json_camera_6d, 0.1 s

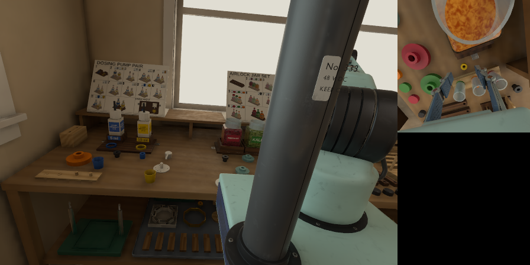R 524 45 973, -7 94 34, 6 -33 94, 65. Base. Camera 1289, 8 -93 -35
{"arm": {"position": [0.524, 0.045, 0.973], "rotation": [-0.995, -0.090, 0.034, 0.062, -0.332, 0.941], "gripper": 0.065}, "base": [0.000, 0.000, 0.000]}

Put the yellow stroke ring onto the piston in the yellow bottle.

{"arm": {"position": [0.524, 0.048, 0.974], "rotation": [-0.995, -0.090, 0.034, 0.062, -0.332, 0.941], "gripper": 0.065}, "base": [0.000, 0.000, 0.000]}
